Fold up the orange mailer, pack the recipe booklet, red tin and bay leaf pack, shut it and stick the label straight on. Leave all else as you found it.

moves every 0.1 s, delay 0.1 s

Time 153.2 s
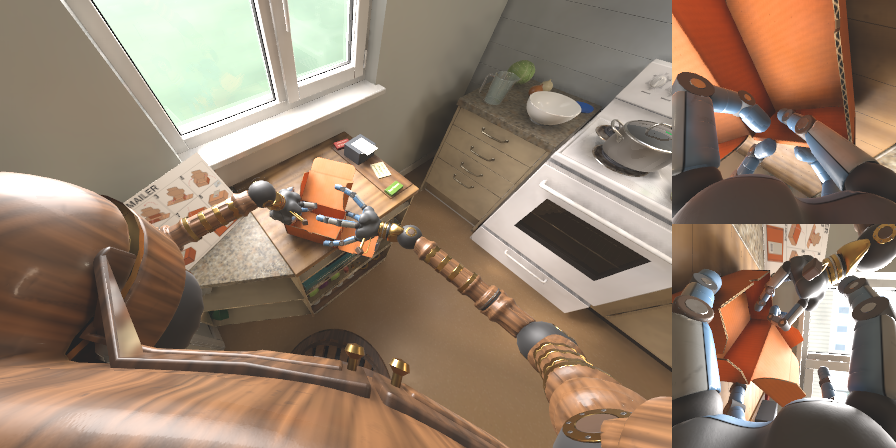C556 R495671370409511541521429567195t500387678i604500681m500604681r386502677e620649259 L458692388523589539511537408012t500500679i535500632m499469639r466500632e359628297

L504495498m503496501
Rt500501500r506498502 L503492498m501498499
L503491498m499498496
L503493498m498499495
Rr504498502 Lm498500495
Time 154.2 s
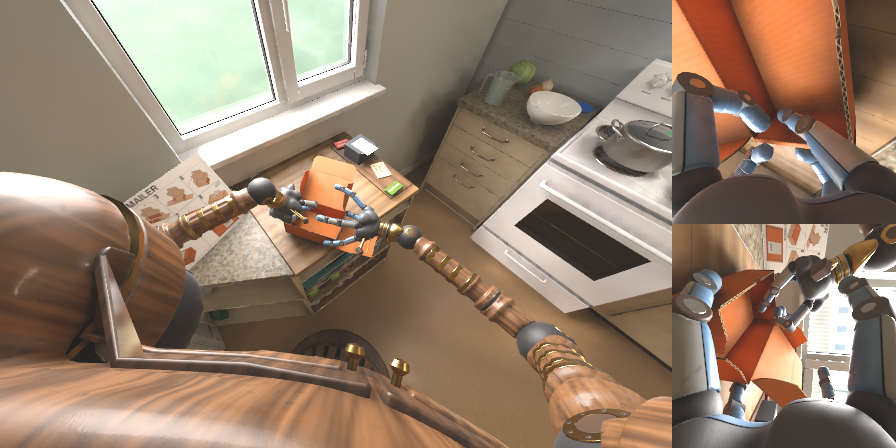C557 R495671370409511541522429567195t500387678i604500681m500604681r387501677e620649258 L459689387524589538511536407015t500500679i535500632m500466632r464500633e359627298

Rr505499501 L503482495490497492500e497492506
Rt500501501 L501482495488498490500
Rr504499501 L499485495487499489500r503500499
Rr502499501 L497488496486499488500
Rr501498501 L496489497485499488500r500500499
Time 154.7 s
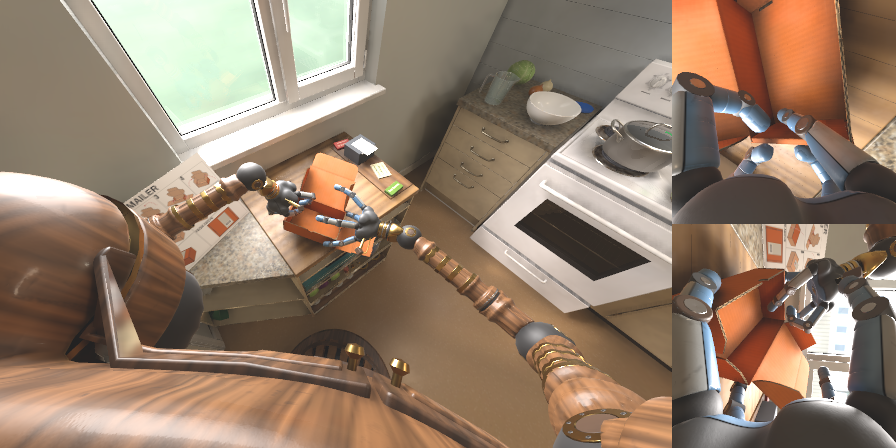C557 R495671370409511540522429567195t500386678i604500681m500604681r389502677e620650258 L460681385537590521520514403015t500500679i535500632m500466632r467500632e357624299

Rr501498501 L495489496486499488500r499500500
L495489496486500488500r498500501
Rr501499501 L495490496486500488500
L495491498485499488500
L494492499485498489500
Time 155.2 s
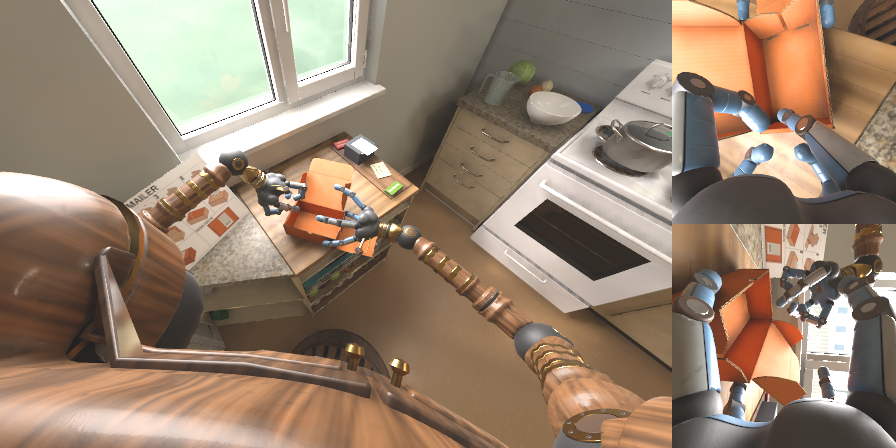C557 R495671370409510540522429567195t500387678i604500681m500604681r387502677e619650258 L458675382557582498521483404015t500500679i535500632m500465632r466500632e358625299

L493493502484497491500e504498513
Rt500501500 L491495506484497493500
L491499507484497495500
Rr502499500 L491505506485497495500
L495516503491498497500
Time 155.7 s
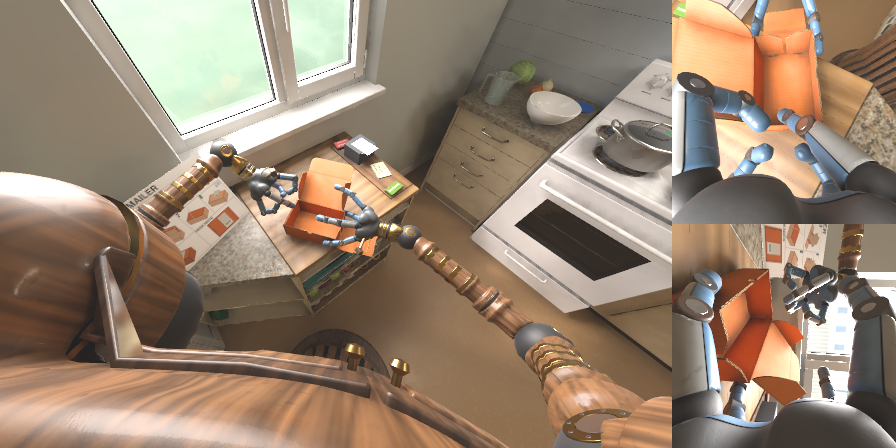C557 R495671370409510540522429567195t500387678i604500681m500604681r386502677e619650258 L453673384569569478521452415015t500500679i535500632m500465632r466500632e361624306

Rt500500501 L499524500
L501523498
L501518498
Rr500499501 L500510499
L500505499
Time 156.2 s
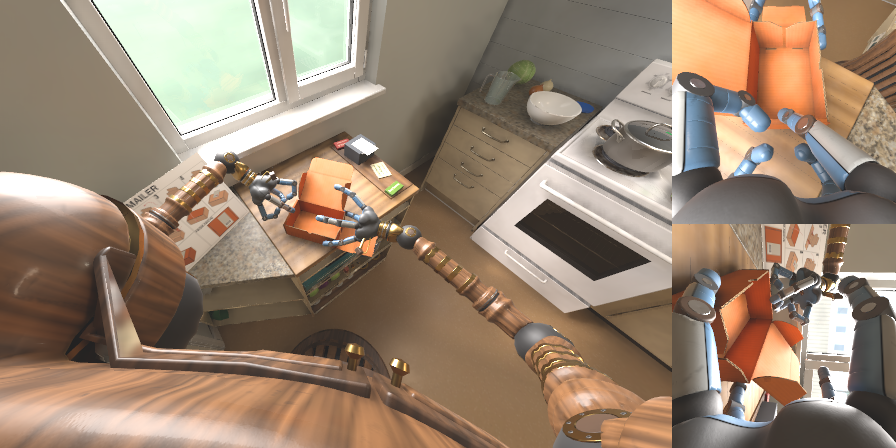C557 R495671370409510540522429567195t500386678i604500681m500604681r387502677e619650258 L453683385571566475521447418018t500503680i535500632m500465632r466500632e364629306

Rt500501500 Lt500496498
hold
hold
Lt500498499
Rt500499499r500501499
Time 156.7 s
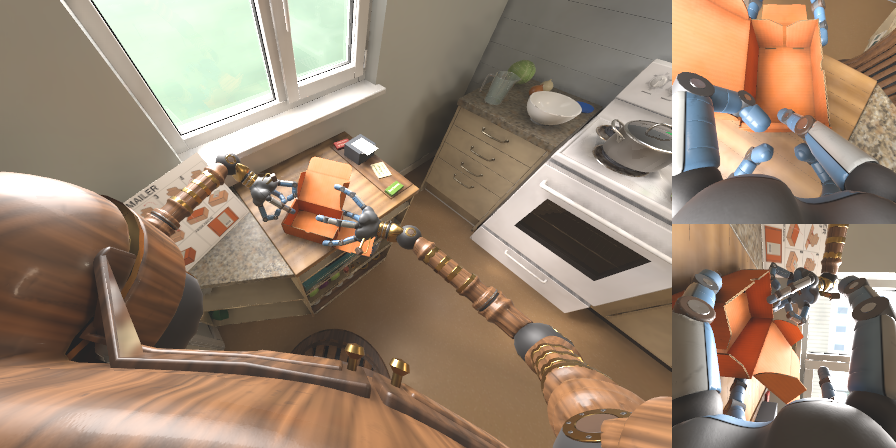C557 R495671370409510540522429567195t500387679i604500681m500604681r387501677e619650258 L452684385570567476522448418015t500500679i535500632m500465632r466500632e364629305

Rt500496497i506500497m500506497r496500497 L500494498e498495503
Ri509500496m500509496 L500485497500499500500e495493501
Rt500498498i509500496m500509496r497499499 L496485498t500501500
Ri507500497m500507497r500499500 L491494501
R507498497500499500500 L490504502
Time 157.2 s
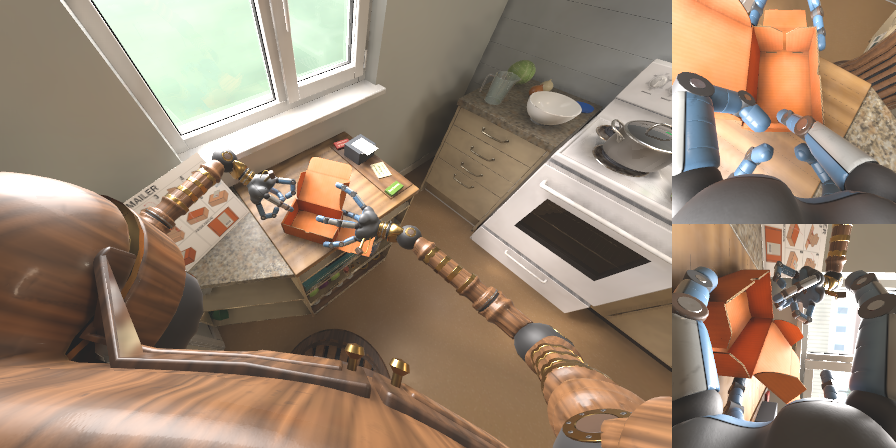C557 R495671370409510540522429567195t500384676i613500677m500613677r383501675e619650258 L450680385570567476523448418014t500499678i535500632m500465632r466500632e362627305

R517496494500497500500 L495512501t500501501
R530494491501495498500i501500499 L500512499
R542493488502493496500e523485491
R548494486504494494500e530480489
R550494484506495491500 Lt500499499
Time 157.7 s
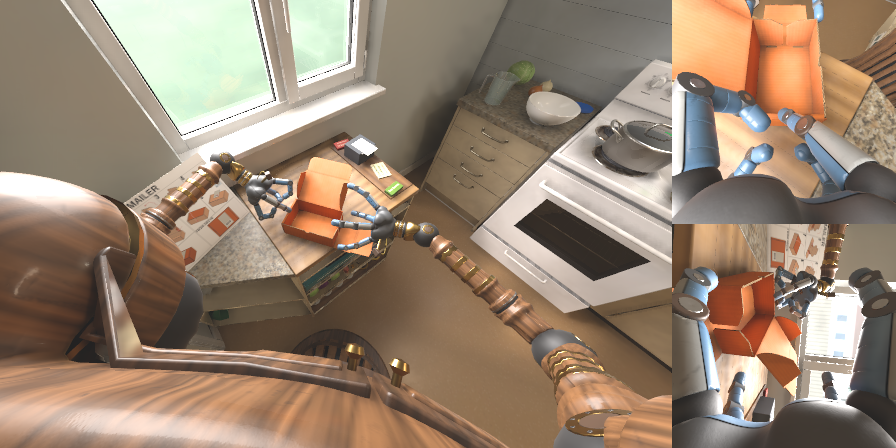C556 R512669365407514533512426567195t500384675i615500676m500615676r385501675e629645252 L448682386571567477522448418016t500501679i535500632m500465632r466500632e363628305

R547498484507495488500 L502507498
R541504486508495485500e529472493
R531511489508494484500e524472501 Lt500498499
R521517493508493484500e518476509
R515521496507492484500e513479514
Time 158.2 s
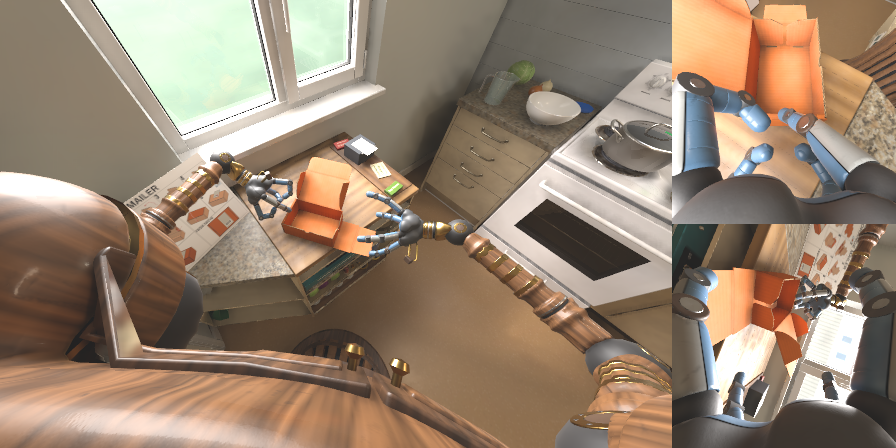C556 R531674358410535528485418555195t500384675i615500676m500615676r385501675e643631249 L448682387571567476522447418016t500501679i535500632m500465632r466500632e362628306

R513523496506492484500e511478516 Lt500498499
R513523495507493484500e511477516
R512523495507493484500e510478516 Lt500497499
R512523495507493484500e509478516
R512523495507493484500e508477517
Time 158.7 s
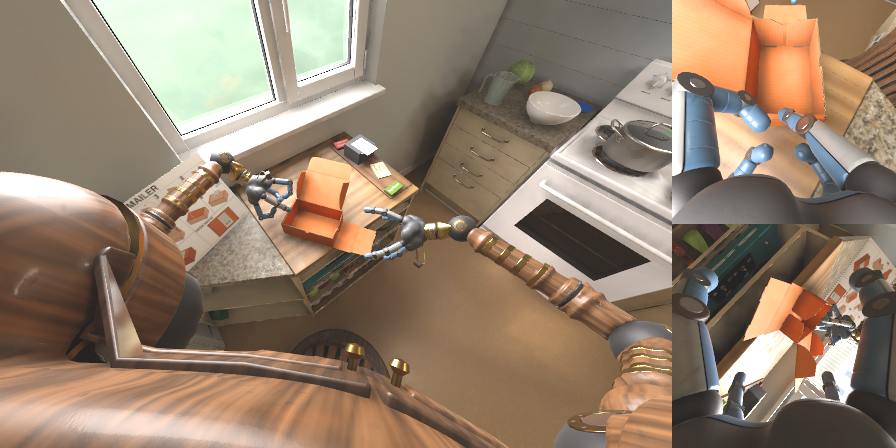C556 R538688356421557522454420540195t500384675i615500676m500615676r385501675e649620256 L448682386571567476522447418016t500501679i535500632m500465632r466500632e362628305

R512522496507494484500e507477518
R512522495506494485500e505478518 Lt500498499
R510519496505494487500e503481517 Lt500499499
R508515497504496489500
R505509497503498493500 Lt500498499
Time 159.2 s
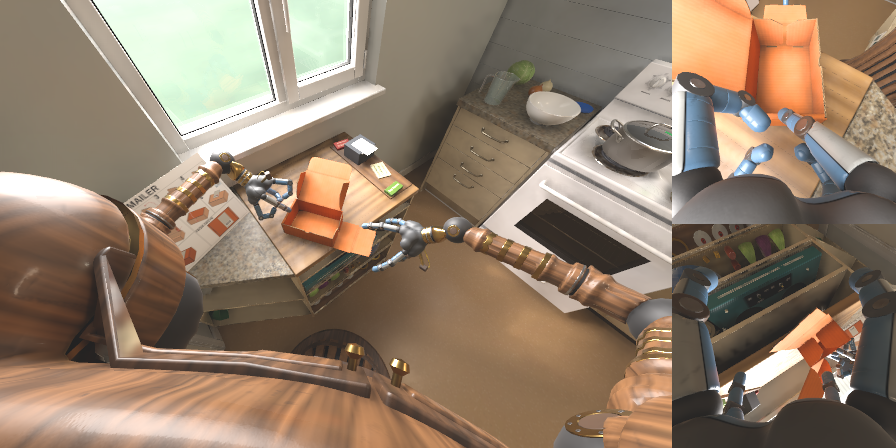C556 R544700354435573521432431525195t500384675i615500676m500615676r385501675e651610263 L448682386571567476522447418016t500501679i535500632m500465632r466500632e362628305

R503503498501499497500 Lt500497498
hold
hold
R499499500 Lt500497498
Rt500508504i496501502m500497502r504500502
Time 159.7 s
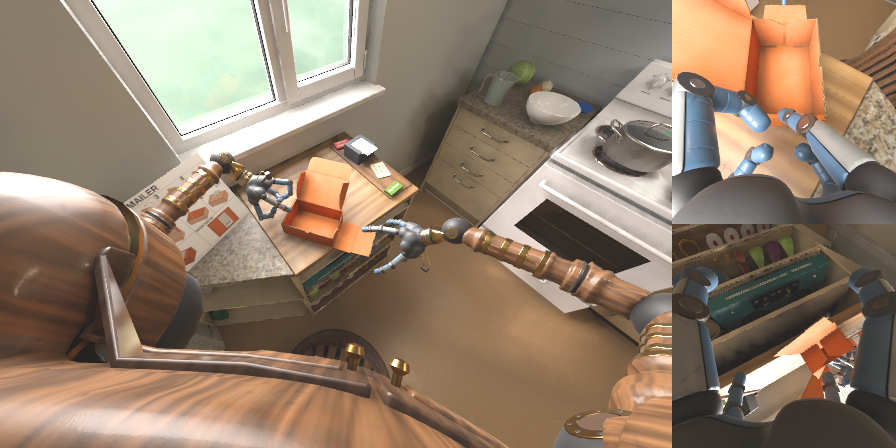C556 R545701354436574521430433524195t500384675i615500676m500615676r385501675e652609264 L448682386571567476522447418016t500501679i535500632m500465632r466500632e362628305

Rt500542514i478502510m500483508r521500510
R500500499t500581514i452503515m499447515r549502515 Lt500496498
Rt500609496i430504512m499434513r569503512 Lt500495498
Rt500606470i434504505m499439507r560503506
Rt500568469i458503500r538501501 Lt500496498
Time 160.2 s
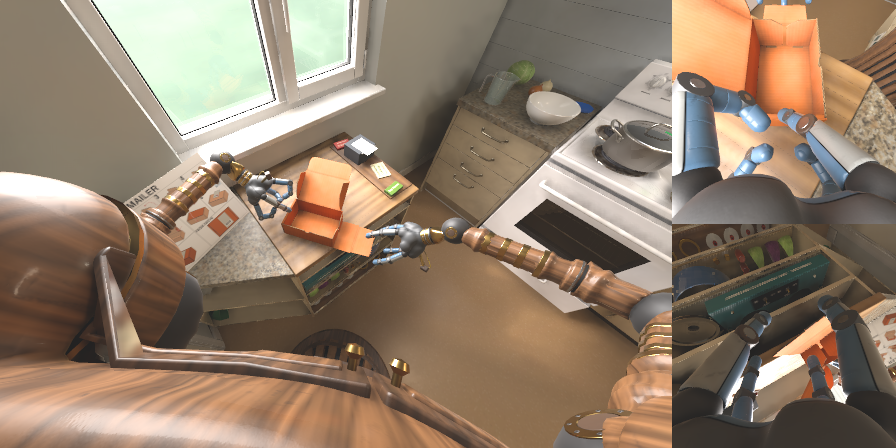C556 R545701354436574521430433524039t500497681i552504691m499556692r446503691e652609264 L448682386571566476522447418015t500500679i535500632m500465632r466500632e362628305

Rt500531480i482501499m500483499
Rt500506495i494500499m500493498r508500498
Rt500493505i490498490m500488490r509499490
Rt500483512i493496470m501485470r509498470
Rt500478515i497495451m501494450r505497451
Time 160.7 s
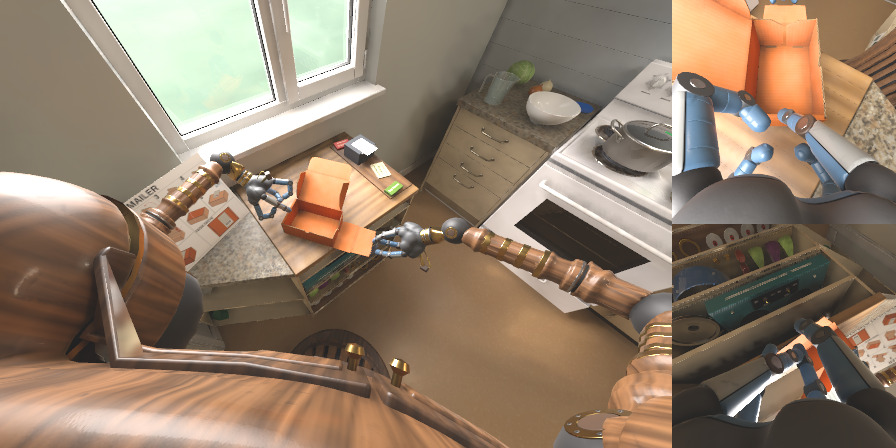C556 R545701354436574521430433524000t500521666i523503680m499528681r473502680e652609264 L448682386571566476522447418015t500500679i535500632m500465632r466500632e362628305

Rt500484511i511497453m501505451r494498452
Rt500483511m501501465r491499474 Lt500496498
Rt500492503
Rt500495502m500504496r496499497
Rt500496502
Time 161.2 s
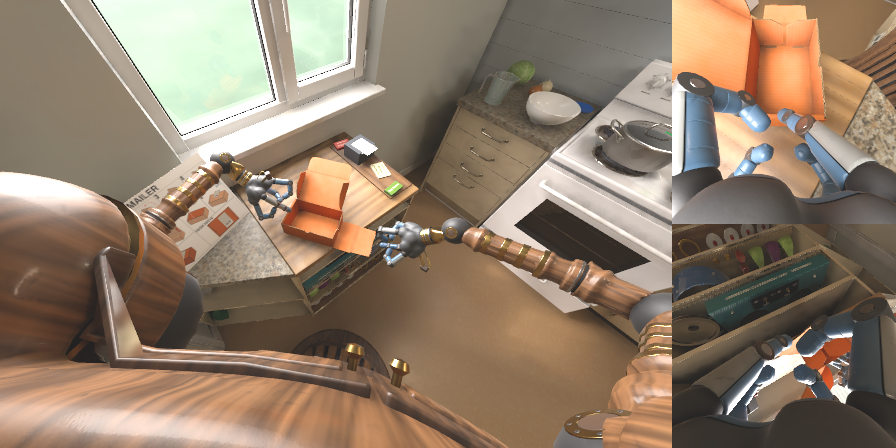C556 R545701354436574521430433524012t500502677i534500633m500534635r468500635e652609264 L448682386571566476522447418015t500500679i535500632m500465632r466500632e362628305

R496504500r498500497
R490513501
R481516503501501499500
R473512507
R471500508e487503522
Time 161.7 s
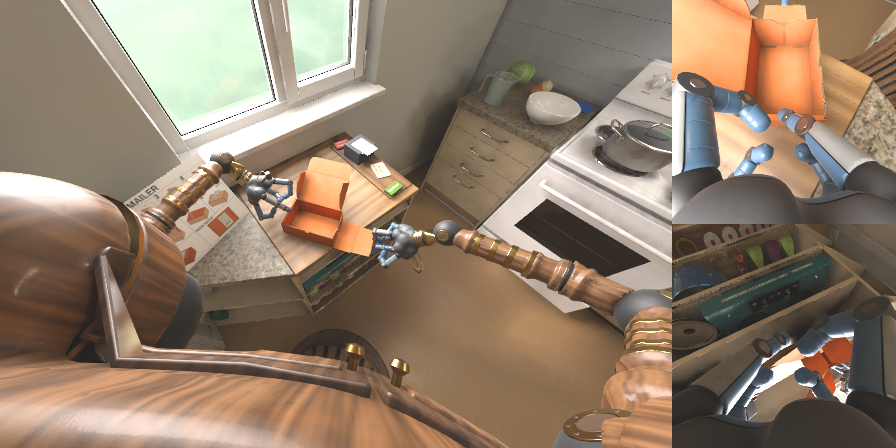C556 R537706356437574522430433524015t500500679i534500633m500534632r466500632e647614269 L448682386571567476522447418015t500500679i535500632m500465632r466500632e362628305

R478485507e493494519
R485472505e500487513
R489465502500501500500e503485510
R490464503499502501500e503485509
R486465504497503502500
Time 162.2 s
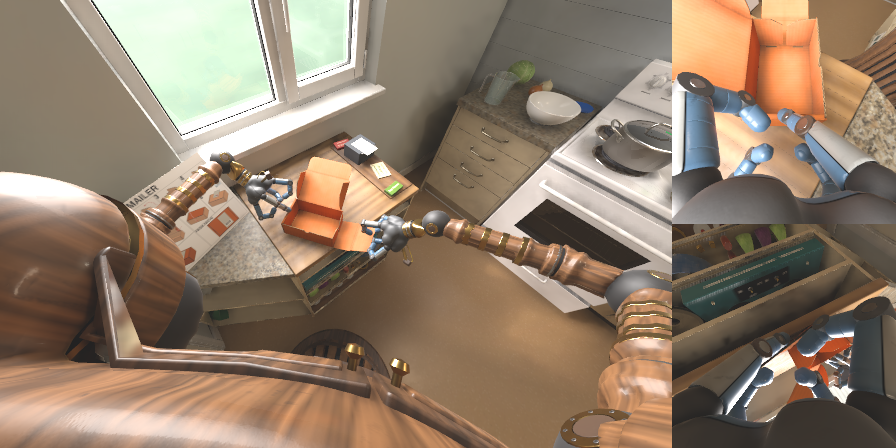C556 R529692359437575523430433526016t500499679i534500633m500534632r466500632e647607276 L448682386571566476522447418015t500500679i535500632m500465632r466500632e362628305

R482469506496505503500
R480475506495507506500i500499499
R481481506494508508500t500503499
R482485505494508509500
R481488505495508510500e493512501
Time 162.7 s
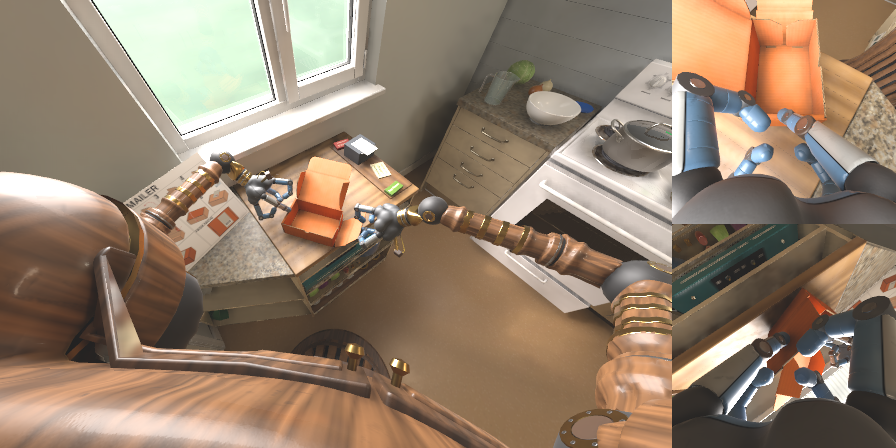C556 R519679362432570524442430541015t500500679i534500632m500534632r466500632e644608279 L448682386571566476522447418015t500500679i535500632m500465632r466500632e362628305

R480489506496507510500e492515500
R480491507497506510500e490518499
R481493506498504509500e490518499
R487495504491509510500t500500499e492515497
R494498501477520511500t500499500
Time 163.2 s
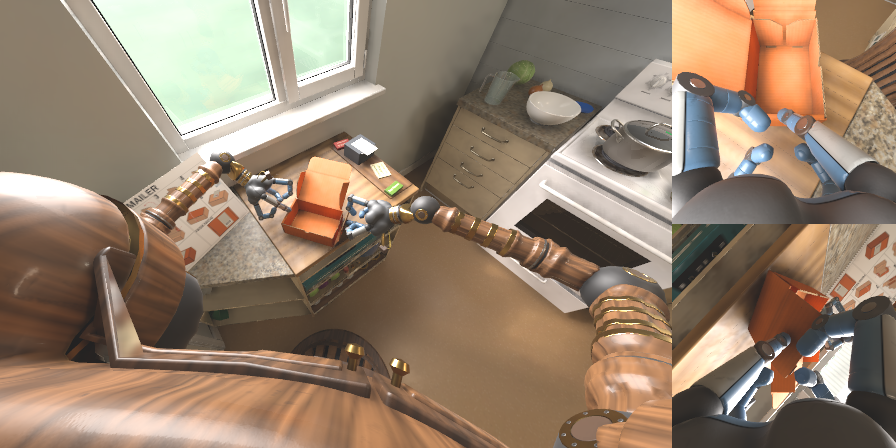C556 R509675365424560526461426555014t500500679i534500632m500534632r466500632e640616279 L448682386571566476522447418015t500500679i535500632m500465632r466500632e362628305

R499499500467527512500
R500500499464528513500t500500499e495515493
R501500499464528513500t500501499 Lt500497497
R500500499464528513500e495513493
R500499499463528513500t500502499
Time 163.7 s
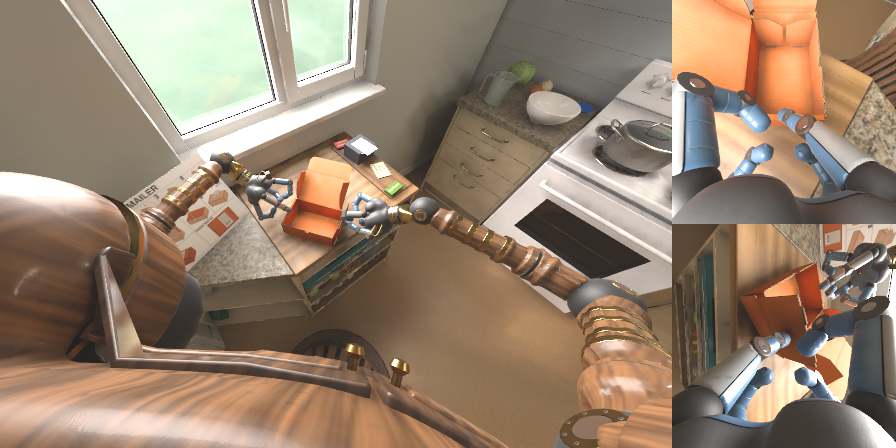C556 R509675365424559527516477596015t500500678i534500632m500534632r466500632e637623275 L448682386571566476522447418016t500501678i535500632m500465632r466500632e362628305

R500499500463528513500t500502499 Lt500495497
R500500499464528512500t500502499e493514493 Lt500498499
R500500499464528512500t500502500
R499500499464528513500t500501500e492514493
R500500499472522510500t500499501 Lt500498500
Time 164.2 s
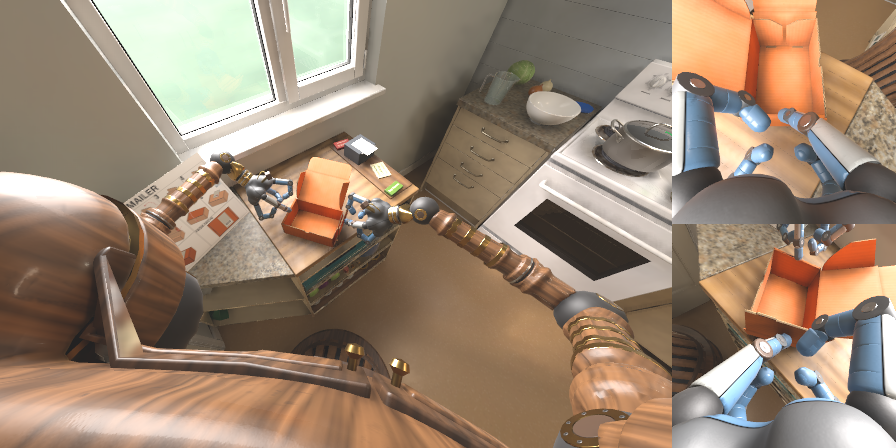C556 R508675365424559527559548565012t500503677i534500632m500534632r466500632e634631271 L448682386571566476522447418016t500501678i535500632m500465632r466500632e363628305

R500499500487511504500t500498501
Rt500497502 Lt500497499
R500500499500500500500t500497502 Lt500495498
hold
Rt500497501
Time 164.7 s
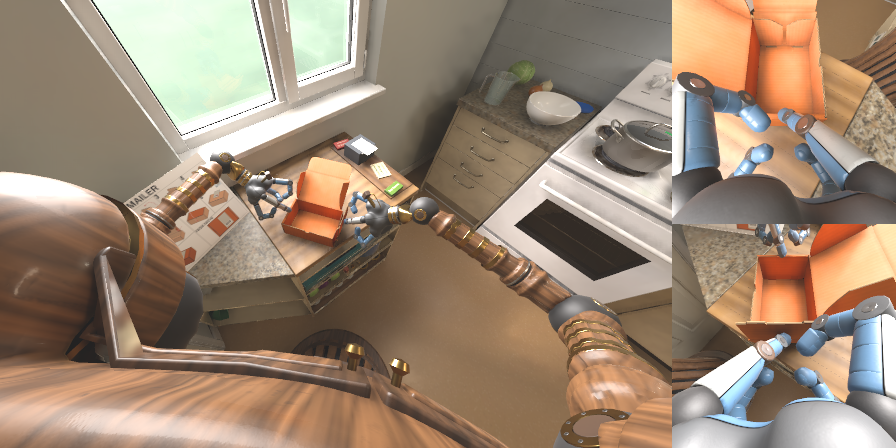C556 R509675366424559527563557553014t500501679i534500632m500534632r466500632e633633270 L448682386571566476522447418015t500500679i535500632m500465632r466500632e362628305

R494499496501499503500t500499500 Lt500497498
R483497491503499507500t500497501
R476498492504500510500
R476500498504500511500 Lt500496497
R480504503504500511500
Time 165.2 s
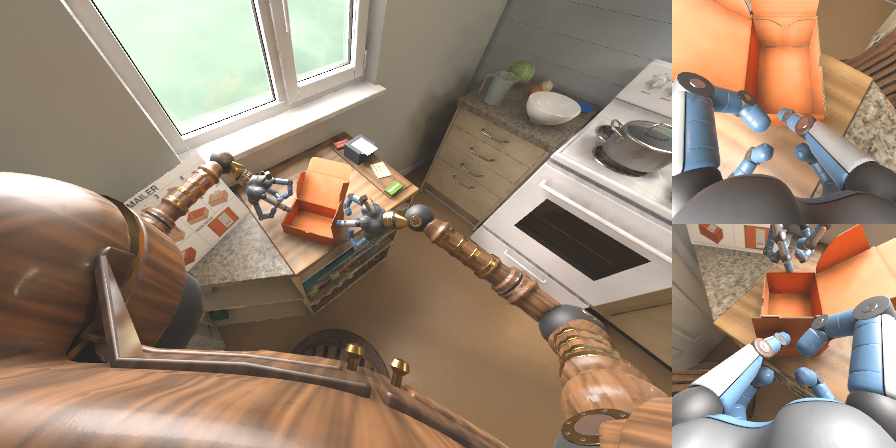C556 R500674364417547529555562556015t500500679i534500632m500534632r466500632e627641265 L448682386571566476522447418015t500500679i535500632m500465632r466500632e363628305

R483508505504500510500e480520493
R484513505503500508500e481517496 Lt500496498
R486518504 Lt500495498
R489518502499500498500
R494514501496500490500 Lt500496498
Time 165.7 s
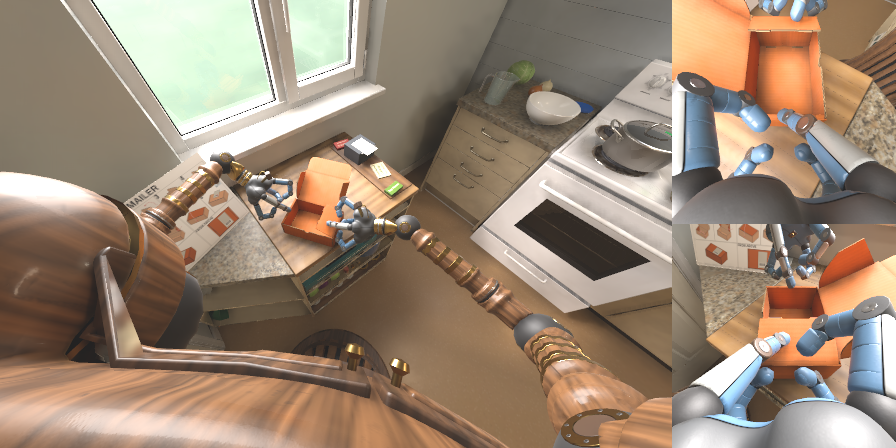C556 R492680366413538530548565558016t500499679i534500632m500534632r466500632e619648264 L448682386571566476522447418015t500500679i535500632m500465632r466500632e363628305

R498510501497500485500
R500508502499499482500t500500501
R502507503503499481500t500501500
R502505505507499483500t500502499
R503505505509498484500t500501499e499487519
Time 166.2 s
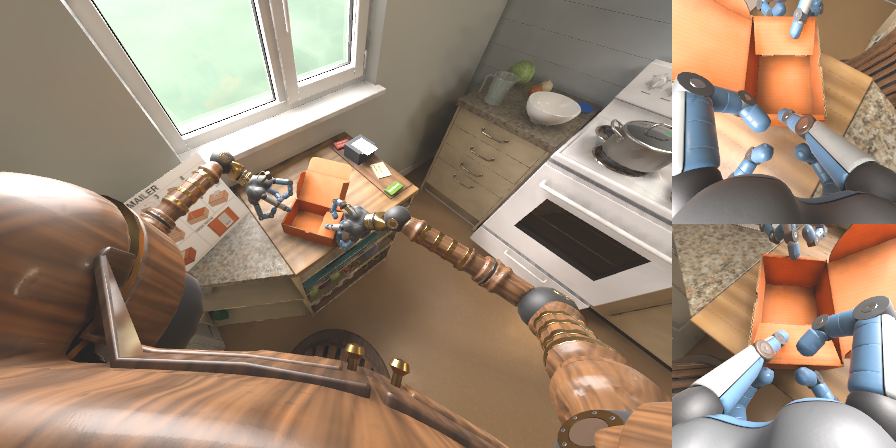C556 R492686368428562530565547560019t500496681i534500632m500534632r466500632e622638279 L448682386571566476522447418015t500500679i535500632m500465632r466500632e363628305

R504505505510497484500t500502499e498488518
R504505506511497484500t500506497e496492515
R503505506511498484500t500508496e493494514
R503505505510498484500
R503505505509498483500t500507496
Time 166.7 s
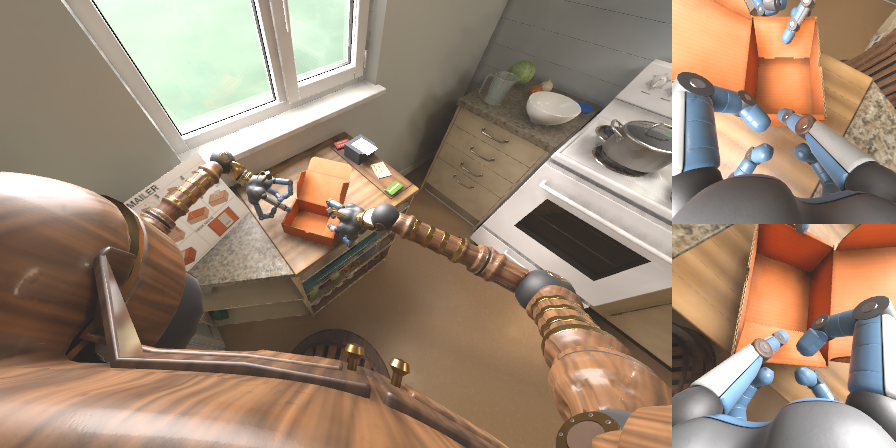C556 R494689371446574540570514570017t500497680i534500632m500534632r466500632e619633287 L449682386571566476522447418015t500500679i535500632m500465632r466500632e363628305

R503505505508499483500t500507496
R503504504507500482500
R503504503506501481500t500505497
R502504503505502482500e478489526
R502503503503503482500e475488528
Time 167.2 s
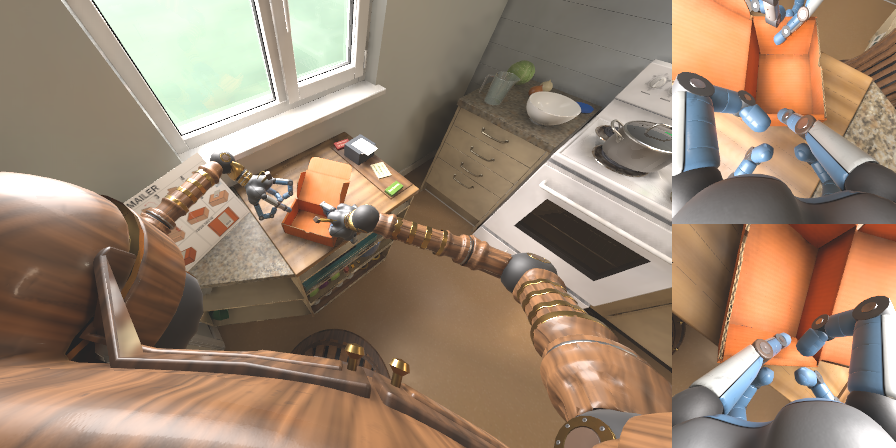C556 R496692374472583549569482570013t500502678i534500632m500534632r466500632e611629298 L449682386571566476522447418015t500500679i535500632m500465632r466500632e363628305

R502502501499506482500
R503503500496508483500t500503498
R503503499495508485500e466489525
R504503499495507486500
R505503498496507488500t500503499r502499499
